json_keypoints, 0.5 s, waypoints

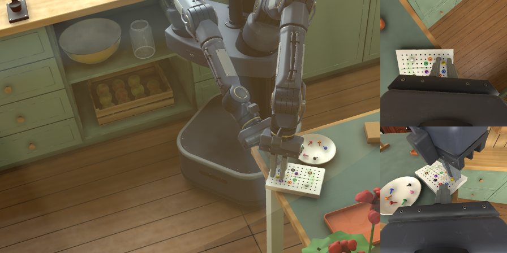R 558 460 809, 42 81 -41, 89 -46 0, 0. L 606 489 816, 30 4 -95, 15 -99 1, 16. Camera 1577 965 2032, -57 -45 -68, -54 84 -10
{"right": {"points": [507.9, 362.7, 858.7, 549.1, 464.5, 809.4, 566.9, 455.4, 809.5]}, "left": {"points": [569.8, 484.3, 930.8, 608.5, 471.2, 816.6, 603.3, 506.4, 816.3]}}

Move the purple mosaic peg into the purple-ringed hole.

{"right": {"points": [505.9, 360.2, 842.0, 543.8, 460.3, 786.8, 561.8, 451.4, 786.6]}, "left": {"points": [521.7, 518.6, 928.4, 575.5, 508.4, 820.1, 570.3, 543.5, 820.1]}}
